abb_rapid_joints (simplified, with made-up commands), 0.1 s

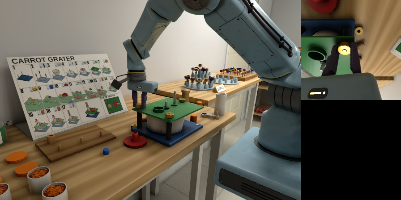R joints -65 51 -65 108 35 70 34, 506 192 107, 0 0 -100, 98 21 0, 25. Torso joints 507. Camera -3 691 328, 64 -72 -28, -75 -67 2
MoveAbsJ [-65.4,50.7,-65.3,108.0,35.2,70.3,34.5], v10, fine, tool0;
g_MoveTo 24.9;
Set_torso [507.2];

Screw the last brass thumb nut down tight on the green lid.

MoveAbsJ [-67.4,55.8,-72.2,108.2,38.3,77.2,54.4], v300, fine, tool0;
g_MoveTo 17.2;
